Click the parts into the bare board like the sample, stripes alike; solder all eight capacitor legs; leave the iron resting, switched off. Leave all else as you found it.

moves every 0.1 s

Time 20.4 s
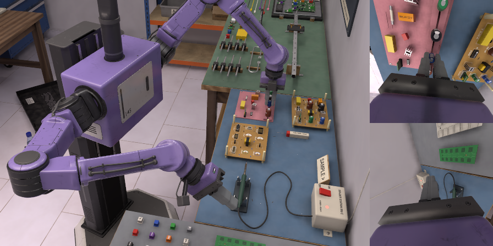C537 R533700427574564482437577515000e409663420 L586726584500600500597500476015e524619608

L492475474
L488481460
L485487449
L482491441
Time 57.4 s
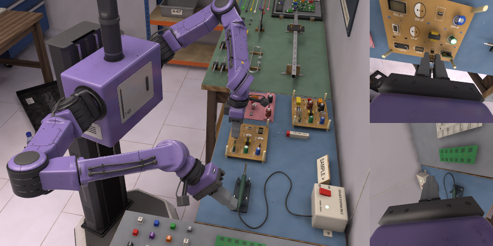C537 R532700427574564482437577515000e409663420 L545724530500600500476500403015e539637608

L500503499
L500503500
hold
L500502500
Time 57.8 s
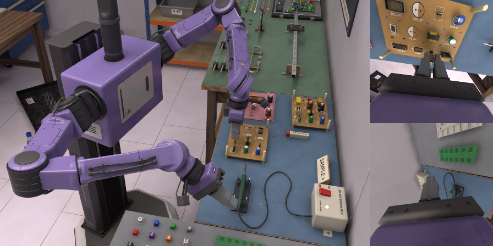C537 R532700427574564482437577515000e409663420 L545724530500600500476500403015e539637607

hold
hold
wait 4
L501501500
L501503500500499500500
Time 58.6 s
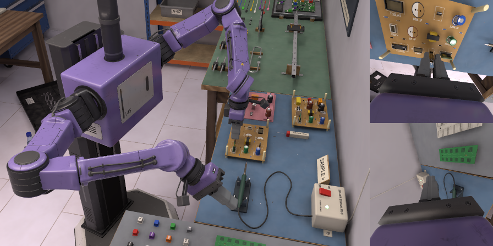C537 R532700427574564482437577515000e409663420 L545725530500600500476500403015e540638607

L501505500
L501506501
L501508501
L500509500
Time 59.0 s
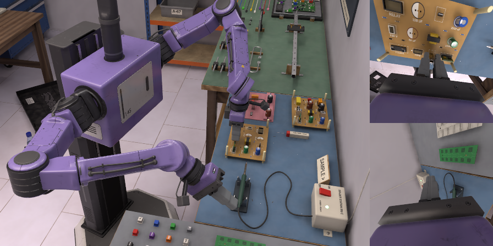C537 R532700427574564482437577515000e409663420 L546727530500600500477500403015e540638607

L499510500
L500511500e504508500
L500511500
L500511500
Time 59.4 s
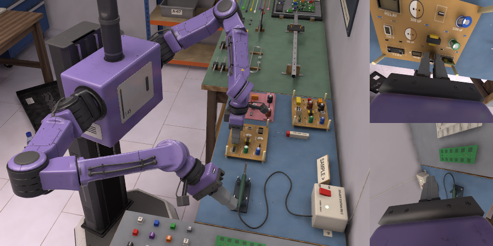C537 R532700427574564482438577515000e409663420 L546730530500600500477500403015e541640606

L500512500
L500513501
L500514501
hold
hold
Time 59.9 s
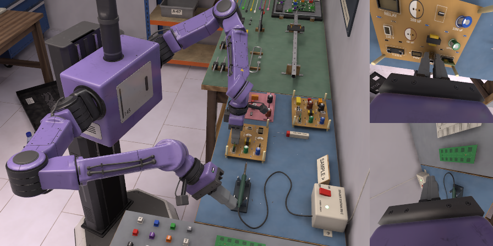C537 R532700427575564482438577515000e409663420 L546731530500600500477500403015e541641606

L500510501
L500506501
hold
L500505500
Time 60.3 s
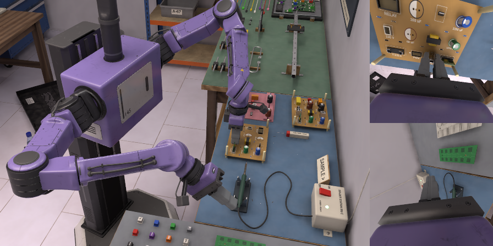C537 R532700427574564482438577515000e409663420 L546731530500600500477500403015e541641606

hold
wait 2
L500503500
L500501500500500501510
L500500500500500501506
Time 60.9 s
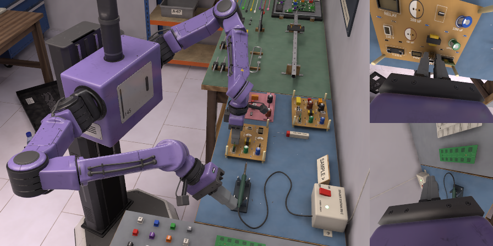C537 R532700427574564482438577515000e409663420 L546731530500600500477500403025e541641606

hold
L500494501
L500490501
L500481502500499500500
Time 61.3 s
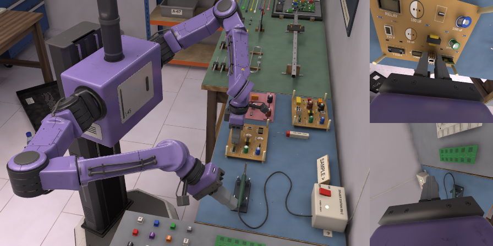C537 R532700427574564482438577515000e409663420 L546729530500600500477500403021e541640607

L501474504500498500500
L505469512500492500500
L510471524500485500500
L517477539500475500500e486494540
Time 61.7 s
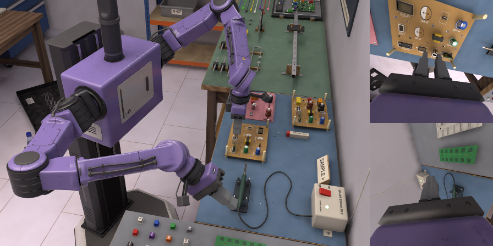C537 R532700427574564482438577515000e409663420 L547720534500600499485499401021e538636612

L523484551500468500503e484500548
L526490559501463500500e482505552
L528494563501460500500e480509552
L528498564501459500500
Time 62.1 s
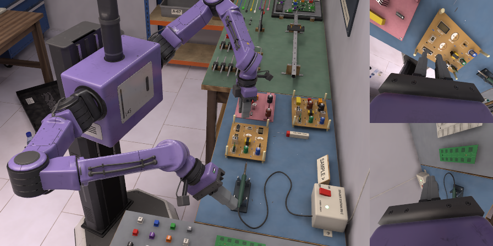C537 R533700427574564482437577515000e409663420 L556715552500600499526499403024e532637630

L528501565501459500500
L528505565501459500500e479524544
L527508563501460500500e482537543
L524513555501465500500e488549537
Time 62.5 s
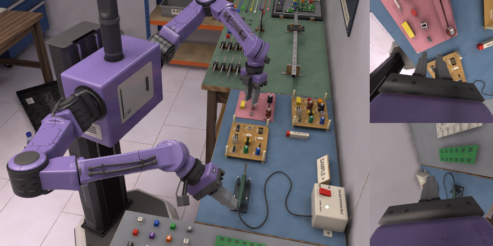C537 R532700427574564482438577515000e409663420 L565716574500600499568499427024e524645647

R500500500 L520518546501471500500e491553530
L514523532501480500500e495545519
L508525520502488500500e498532510
L504522509502494500500e501518503
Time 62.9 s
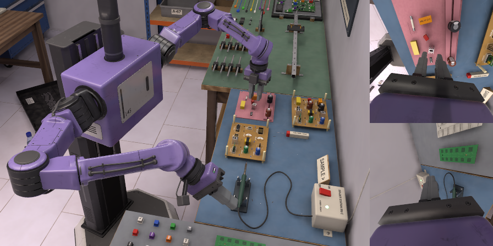C537 R533700427574564482437577515000e409663420 L571723587500600499586499448024e522662655

L502517504e501510501
hold
L500504500500500500500
hold
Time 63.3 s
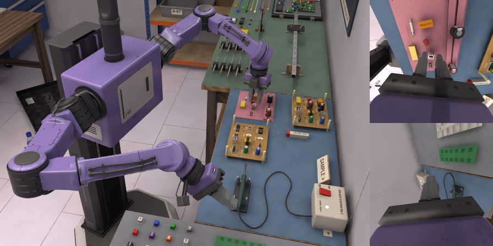C537 R532700427574564482437577515000e409663420 L571727588500600500587500450024e522664655

hold
hold
L500502500
L499504500
L499508500500501500500
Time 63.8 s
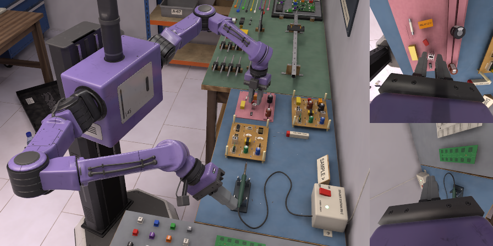C537 R532700427574564482437577515000e409663420 L571728588500600500587500450024e522664655

L499510499
L499512499
L500511499
L500509500
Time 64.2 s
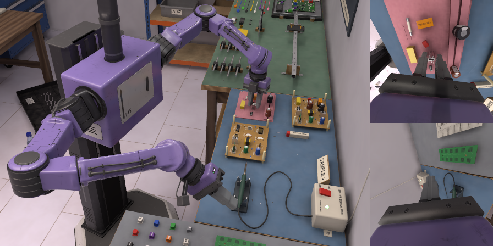C537 R532700427574564482437577515000e409663420 L571732587500600500586500449024e523664655

L500506500
hold
hold
hold
L500500500500500500477
